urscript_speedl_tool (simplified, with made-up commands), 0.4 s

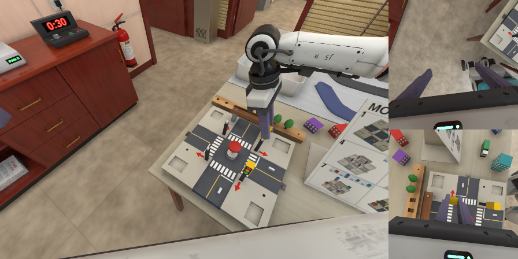R 226 401 295, 32 93 -21, -55 0 -83, 21. L -366 181 151, 0 100 0, 99 0 13, 128. Base. Camera 1344, 0 80 60, 100 0 0

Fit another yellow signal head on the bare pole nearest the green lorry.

right: speedl(in_tool([0.000, -0.003, 0.007, 0.00, 0.00, 0.00]), a=5)
right: rq_move(255)
left: speedl(in_tool([0.000, 0.000, 0.000, 0.00, 0.00, 0.00]), a=5)
left: rq_move(0)
set_base([0.000, 0.000, 0.000])
